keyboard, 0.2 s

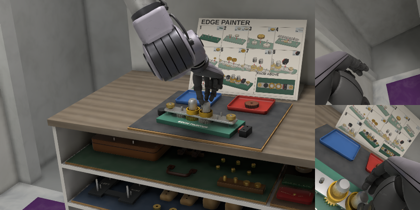R 117 495 1316, 0 100 0, 58 0 81, 25, tips 15 27 123, 22 67 125, 5 68 125, -12 43 56, -28 40 51. L -717 369 1670, 0 100 0, -11 0 -99, 96, tips 15 12 123, 26 -105 124, 5 -106 125, -16 -106 122, -40 -102 103. Base. Camera 599, -2 36 93, 100 7 0

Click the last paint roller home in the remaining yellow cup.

R> d19 r10 s13 z14 thumb 0 -6 0 index 1 6 0 middle 0 7 0 ring 0 -2 5 little 0 -2 4
